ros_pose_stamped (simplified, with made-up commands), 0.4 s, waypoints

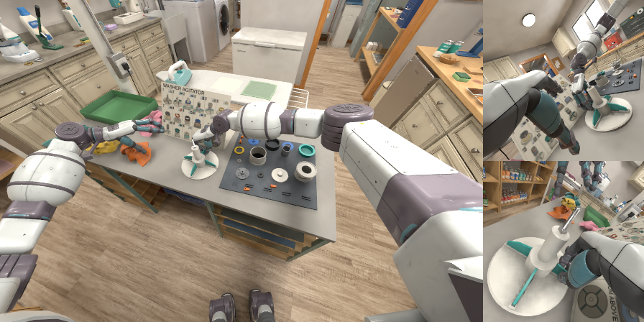R 744 130 43, 1 6 -100, 38 92 7, 3, tips 21 47 153, 33 71 155, 10 70 155. L 717 345 174, 22 -55 -80, -31 74 -60, 119, tips 21 14 152, 30 -130 154, 6 -130 154. Base. Head -6 52. Camera 147 -8 702, 61 -7 -79, -11 -99 0
right_pose: {position: {x: 0.7444, y: 0.1298, z: 0.0433}, orientation: {x: 0.195, y: 0.980, z: 0.033, w: 0.001}}
right_gripper: {position: 0.0035}
right_thumb: {thumb_x: 0.0214, thumb_y: 0.0468, thumb_z: 0.1528}
right_index: {index_x: 0.0332, index_y: 0.0711, index_z: 0.1545}
right_middle: {middle_x: 0.0096, middle_y: 0.0703, middle_z: 0.1545}
left_pose: {position: {x: 0.7169, y: 0.3451, z: 0.1744}, orientation: {x: -0.187, y: 0.931, z: -0.308, w: 0.059}}
left_gripper: {position: 0.1190}
left_thumb: {thumb_x: 0.0214, thumb_y: 0.0136, thumb_z: 0.1519}
left_index: {index_x: 0.0299, index_y: -0.1297, index_z: 0.1536}
left_middle: {middle_x: 0.0058, middle_y: -0.1302, middle_z: 0.1545}
base: {forward: 0.0000, left: 0.0000, turn_left: 0.000}
head: {pan: -0.109, tilt: 0.913}

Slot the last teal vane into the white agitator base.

right_pose: {position: {x: 0.7442, y: 0.1299, z: 0.0602}, orientation: {x: 0.195, y: 0.980, z: 0.033, w: 0.001}}
right_gripper: {position: 0.0181}
right_thumb: {thumb_x: 0.0213, thumb_y: 0.0384, thumb_z: 0.1535}
right_index: {index_x: 0.0334, index_y: 0.0767, index_z: 0.1544}
right_middle: {middle_x: 0.0096, middle_y: 0.0773, middle_z: 0.1545}
left_pose: {position: {x: 0.7169, y: 0.3452, z: 0.1742}, orientation: {x: -0.187, y: 0.931, z: -0.308, w: 0.059}}
left_thumb: {thumb_x: 0.0214, thumb_y: 0.0135, thumb_z: 0.1519}
left_index: {index_x: 0.0299, index_y: -0.1296, index_z: 0.1536}
left_middle: {middle_x: 0.0058, middle_y: -0.1301, middle_z: 0.1545}
base: {forward: -0.0001, left: 0.0002, turn_left: 0.000}
